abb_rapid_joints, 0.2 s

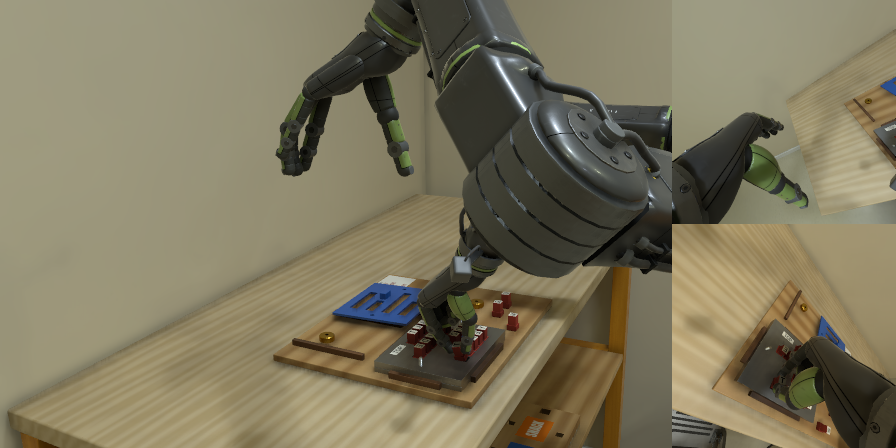R joints 95 7 -105 108 67 -94 109, 396 11 55, -18 -15 -97, 97 -18 -15, 2, tips 15 33 124, 16 56 125, 7 45 63, -10 42 56, -22 42 51. L joints 117 57 -73 109 -93 100 -130, 442 254 369, 0 0 -100, -100 0 0, 96, tips 15 12 123, 21 -106 124, 4 -106 125, -13 -107 122, -28 -104 102. Torso joints 420. Base. Camera 147 936 515, 40 -87 -27, -91 -41 -5
T_ROB_R: MoveAbsJ [94.9,7.2,-104.8,108.3,67.0,-93.8,109.2], vmax, fine, tool0;
T_ROB_R: g_MoveTo 2.0;
T_ROB_R: Set_thumb [14.8,33.5,124.1];
T_ROB_R: Set_index [16.3,56.4,125.3];
T_ROB_R: Set_middle [6.7,44.6,63.1];
T_ROB_R: Set_ring [-9.8,42.1,56.4];
T_ROB_R: Set_little [-21.9,41.7,51.3];
T_ROB_L: MoveAbsJ [116.5,57.4,-72.8,108.7,-92.7,99.7,-129.8], vmax, fine, tool0;
T_ROB_L: g_MoveTo 96.0;
T_ROB_L: Set_thumb [15.0,12.0,123.1];
T_ROB_L: Set_index [21.1,-105.6,124.2];
T_ROB_L: Set_middle [4.0,-106.2,125.3];
T_ROB_L: Set_ring [-12.6,-106.9,121.5];
T_ROB_L: Set_little [-28.2,-104.4,102.2];
Set_torso [419.7];
Set_base [0.0,0.0,0.0];

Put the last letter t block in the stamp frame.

T_ROB_R: MoveAbsJ [94.1,10.5,-106.8,116.4,57.6,-92.2,118.1], vmax, fine, tool0;
T_ROB_R: g_MoveTo 0.0;
T_ROB_R: Set_thumb [16.9,44.9,120.9];
T_ROB_R: Set_index [17.9,46.3,121.8];
T_ROB_R: Set_middle [6.7,44.6,63.0];
T_ROB_R: Set_ring [-10.1,41.5,56.9];
T_ROB_R: Set_little [-21.3,41.1,51.3];
T_ROB_L: MoveAbsJ [116.5,57.3,-72.9,108.6,-92.8,99.7,-129.9], vmax, fine, tool0;
